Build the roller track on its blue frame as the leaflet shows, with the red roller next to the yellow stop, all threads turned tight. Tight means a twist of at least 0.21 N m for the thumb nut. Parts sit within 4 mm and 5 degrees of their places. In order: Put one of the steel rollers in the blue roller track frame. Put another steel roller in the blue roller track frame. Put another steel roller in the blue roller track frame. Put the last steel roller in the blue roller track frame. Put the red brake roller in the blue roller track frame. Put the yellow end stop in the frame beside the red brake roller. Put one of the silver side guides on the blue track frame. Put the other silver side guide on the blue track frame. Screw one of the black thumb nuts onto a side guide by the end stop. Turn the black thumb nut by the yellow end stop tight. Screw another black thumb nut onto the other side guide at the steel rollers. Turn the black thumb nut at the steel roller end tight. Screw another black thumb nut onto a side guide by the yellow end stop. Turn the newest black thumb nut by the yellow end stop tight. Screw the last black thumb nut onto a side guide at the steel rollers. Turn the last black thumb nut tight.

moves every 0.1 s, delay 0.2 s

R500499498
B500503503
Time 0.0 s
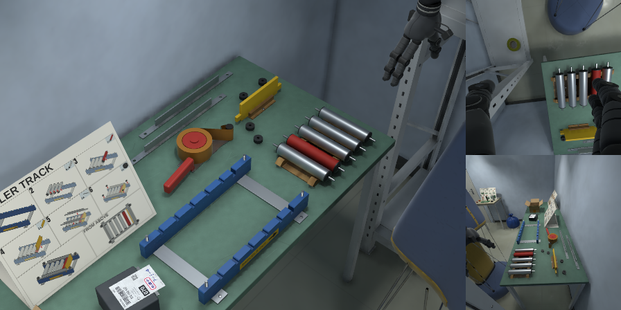C546 R627786622500600500421500439152t500408677i515590678m485590678e714633626

B499510509
R498498498 B499519518
B498528528
B497537537
B495546545
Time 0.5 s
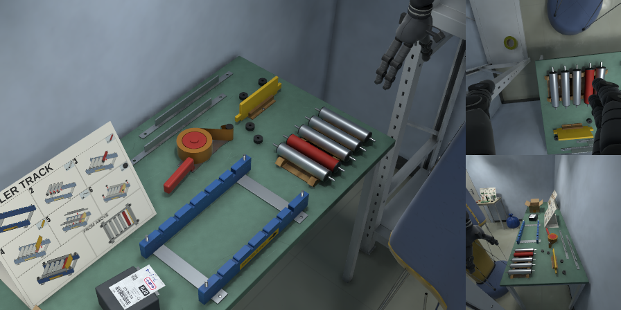C546 R617786617499600499423499436152t500408677i515590678m485590678e706633626

B494554552
B494559558
B493564563
B492568567
B492570569
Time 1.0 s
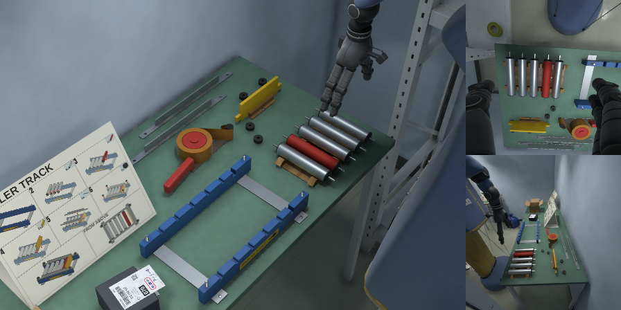C546 R572786589500600500436499423152t500408677i515590678m485590678e662632615

B492570569
B492570569
B492567566
B493563562
B494559558
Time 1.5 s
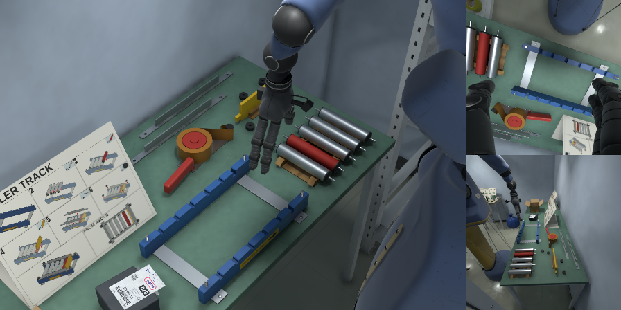C546 R521786540500600500457500409152t500408677i515590678m485590678e603633588

B495552551
B496545544
B497537536
B497528527
B498517517
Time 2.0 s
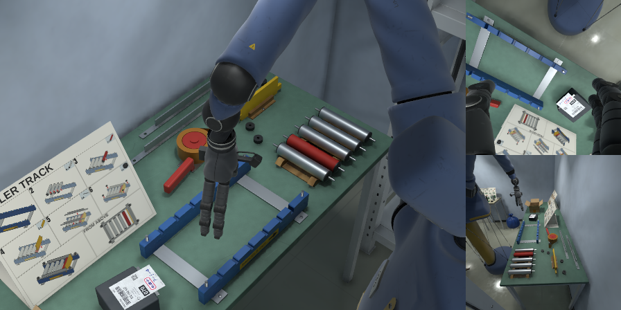C546 R492786495500600500476500403152t500408677i515590678m485590678e561633555

B499508508
hold
hold
hold
hold
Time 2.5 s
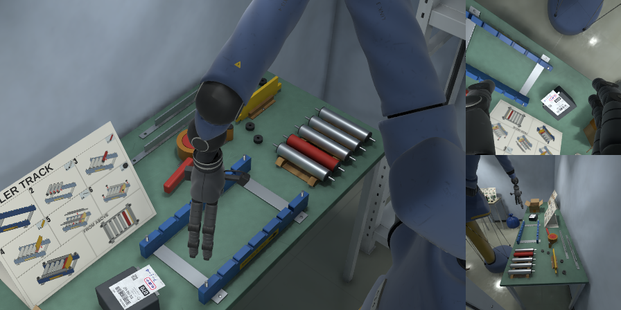C546 R487786484500600499480499402152t500408677i515590678m485590678e551633545

hold
hold
hold
hold
R501496499e500499502
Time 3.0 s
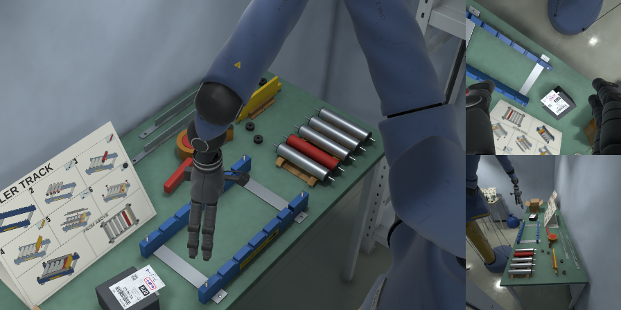C546 R487786484500600500480500402152t500408677i515590678m485590678e550633544

R501490498e500493502
R501483498e500487503
R501477498e501482503
R501472498e504479503
R501471498e505479502
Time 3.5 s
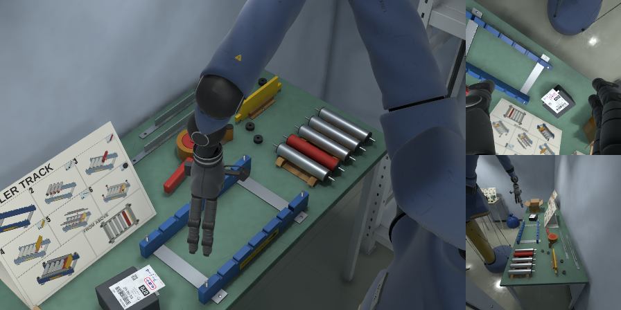C546 R487781484500600499480499402152t500408677i515590678m485590678e550629544

R501475499e503480502
R501478499e500482503
R500478499e499482503
R500477498e501481503
R501478498e500482503
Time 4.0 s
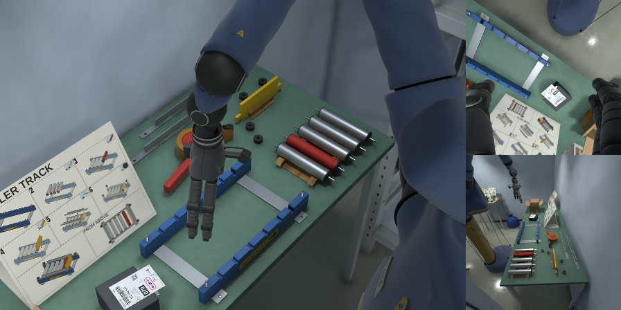C546 R487768484500600499480499402152t500408677i515590678m485590678e552617544

R502478498e500482503
R501477499e501480503
R501477499e501481503
R501477498e501481503
R501480498e498483503
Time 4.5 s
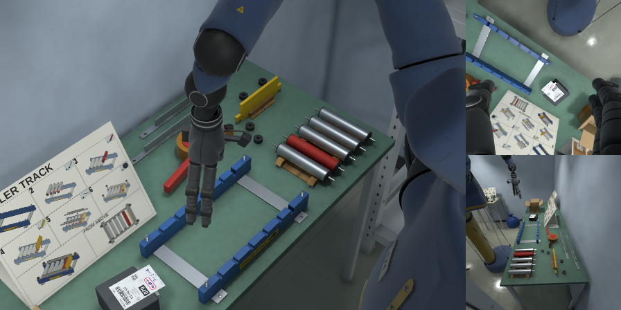C546 R487757484500600499480499402152t500408677i515590678m485590678e551605544

R501486498e495487504
hold
hold
R501498499
hold
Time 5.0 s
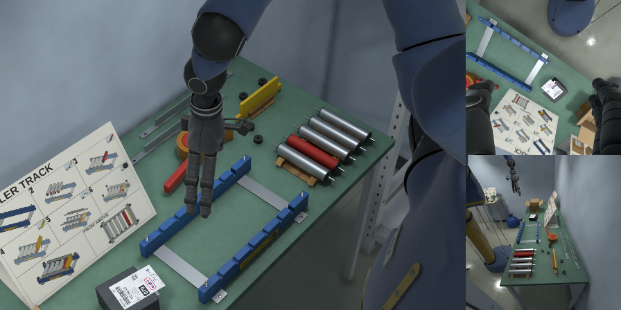C546 R487750484500600499480500402152t500408677i515590678m485590678e550596544

hold
R505502504t500503500i500497500m500497500e506515517
R510506513t500512500i500489500m500489500e513528531
R518512524500501500500i500488500m500488500e524533537
R524516532499502501500t500510499i500489499m500489499e535533537
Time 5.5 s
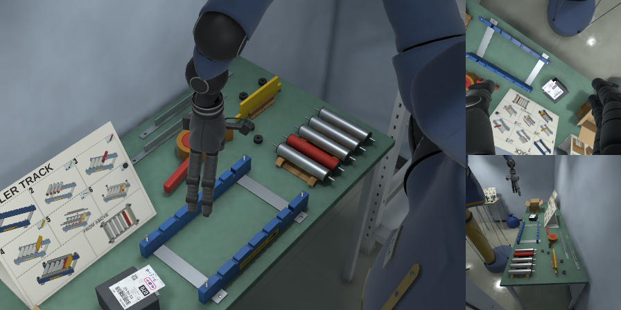C546 R488751485500600499480499402152t500410677i515588678m485588678e551598547

R528519537498502502500t500508499i500490499m500490499e546533535
R529519539498503502500t500507500i500489500m500489500e553532533
R529520538498504502500t500506500i500488500m500488500e558538533
R527519536498505502500t500506500i500487500m500487500
R523517531498504502500t500507500i500488500m500488500
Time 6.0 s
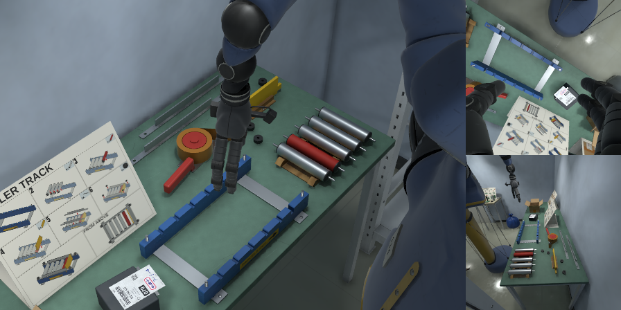C546 R501761505497600495476495403120t500426677i515569678m485569678e572615566

R519513525499503502500t500508500i500488500m500488500
R516510521500503501500t500509500i500488500m500488500
R515510520500503501500t500509500i500488500m500488500e533515504
R516511521500502501500t500509500i500488500m500488500e529496496
R517511523499502501500t500510500i500488500m500488500e527482490
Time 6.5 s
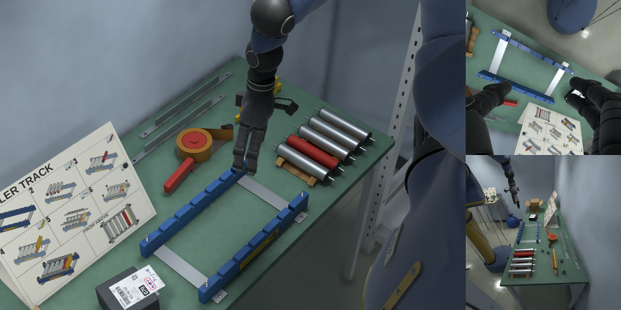C546 R512769520493599491470489405090t500438677i515550678m485550678e600638578

R518511523499503501500t500509500i500488500m500488500e522475487
R521513529499504502500t500511500i500495500m500495500e520468483
R526517536498505503500t500512500i500495500m500495500e526475484
R529520541497505504500t500512500i500497500m500497500e532487487
R530521542497505504500i500499500m500499500e530494490
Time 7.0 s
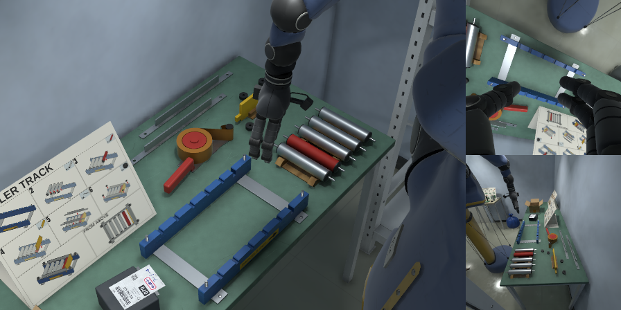C546 R521777534490599489465486407060t500453677i515536678m485536678e612628573

R530521542498505504500t500507499i500492499m500492499
R530520541498505503500t500504500i500499500m500499500
R530521540498505503500t500506499i500495499m500495499
R529521540498505504500t500502500i500502500m500502500
R530521541499505504500e507503500
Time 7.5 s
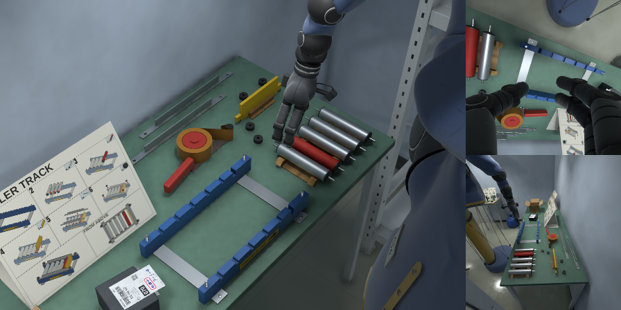C546 R537789557482597484458478412043t500465676i515530678m485530678e626624567

R531520541499505503500e500503502
R531521541499505503500e500507504
R529521540499505504500
R530521541499506504500
R530521540499506504500
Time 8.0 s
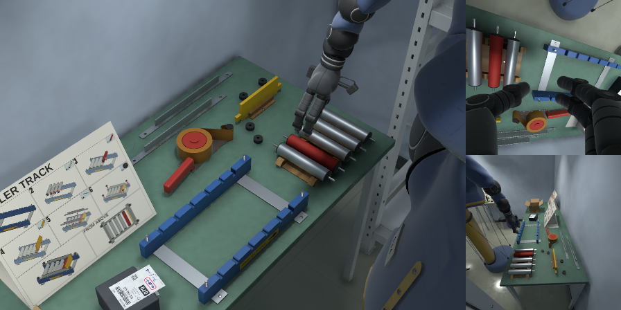C546 R552801579474595482452471417042t500467676i515532678m485532678e630625567

R530521540499505504500
R529521541499505504500
R529521540499505503500
R530522541499506503500
R529521541500506504500
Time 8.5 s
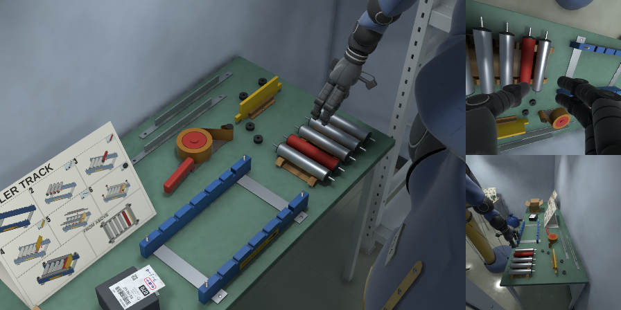C546 R568813602466592481447465423042t500467676i515532678m485532678e634634570

R529521541500506504500
R529521540500505503500
R529523540500505503500
R525525535501504503500
R520529529501503502500
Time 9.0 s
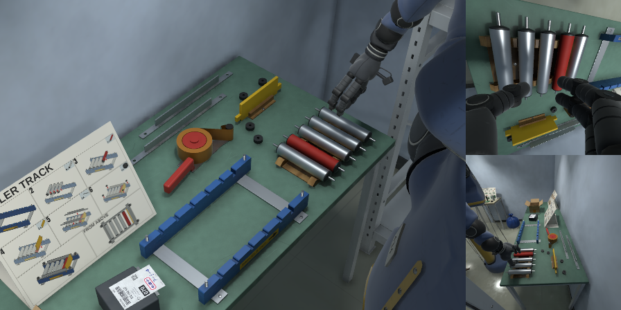C546 R583825624459589483442460429042t500467676i515532678m485532678e635649575

R512527517
R504522505
R499513498
hold
R500499498
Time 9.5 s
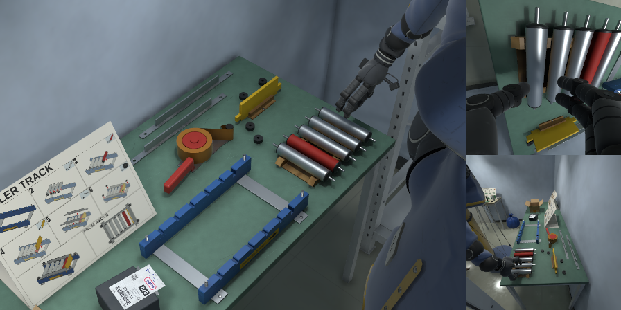C546 R590839635456588484441458431042t500467676i515532678m485532678e633666580

hold
hold
hold
hold
R500497497
R500497497
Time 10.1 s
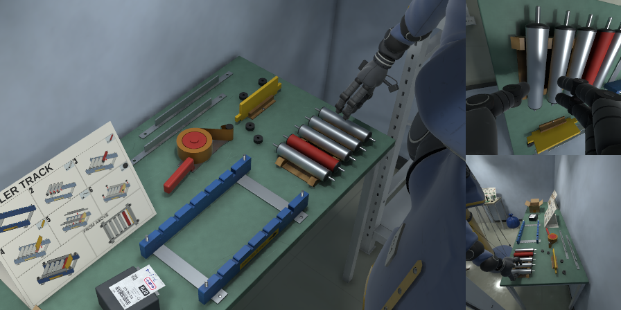C546 R590840635456589485441459431042t500467676i515532678m485532678e633667580

hold
hold
R500506502
R501514505
R499521504
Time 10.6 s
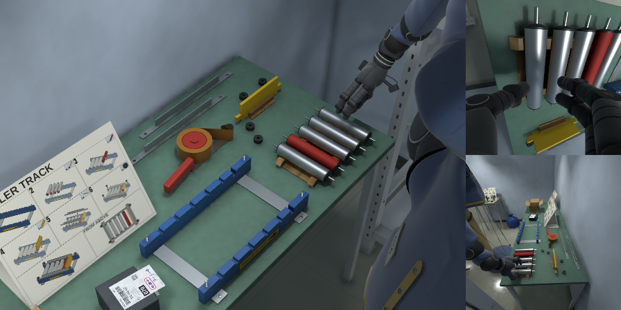C546 R590839635456589485441459431042t500467676i515532678m485532678e633666580

R498522502
R497519497
R498513495t500502500i500498500m500498500
R498505496t500504500i500497500m500497500
R499499497t500502500i500498500m500498500
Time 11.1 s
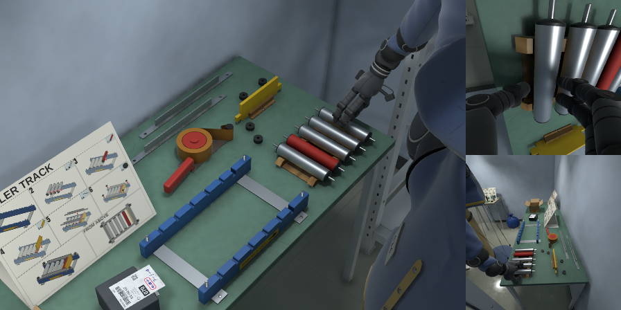C546 R589851636456588484441458431042t500467676i515532678m485532678e630677583

Rt500504499i500497500m500497500
Rt500511497i500491498m500492498
Rt500503500i500497500m500497500
Rt500498501i500501501m500501501
Rt500508498i500493498m500494499
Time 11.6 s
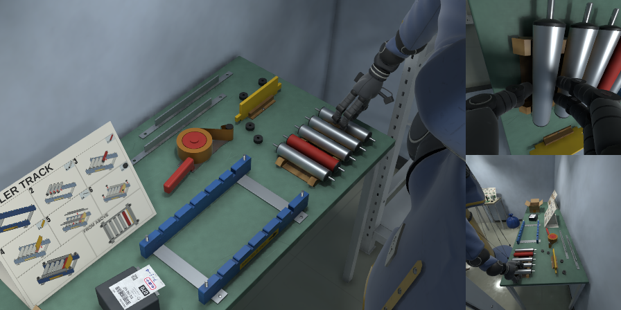C546 R589851635456589485441459431034t500472676i515529678m485528677e629678583

R500499499t500519493i500484495m500485495
Rt500527488i500477492m500479492
Rt500525489
Rt500526490i500477493m500479493
Rt500525490
hold
R500497499
R500491499
R500483499
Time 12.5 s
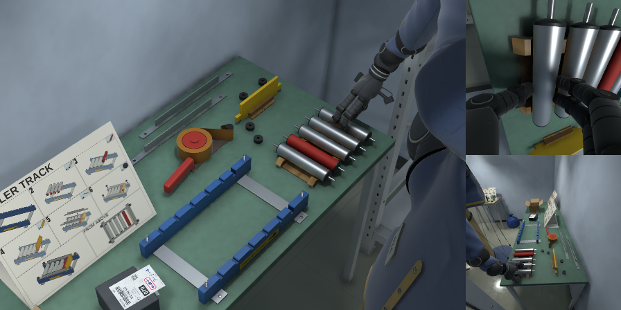C546 R589851635456589485441459431030t500474675i515527678m485526677e629678583

R501471499
R500461497
R492456489
R484458479
R475468470
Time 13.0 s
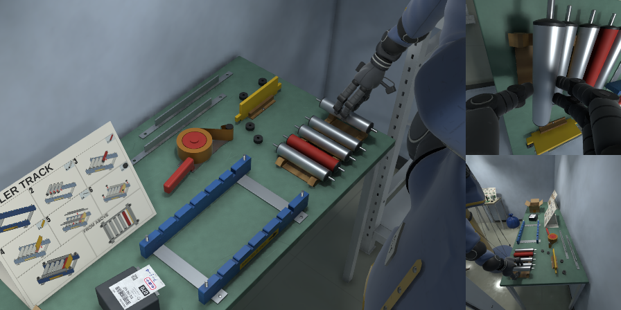C546 R588839635456589485440459431030t500474675i515527678m485526677e632668581

R469479464
R465490460
R465495460
R465497459
R465497459
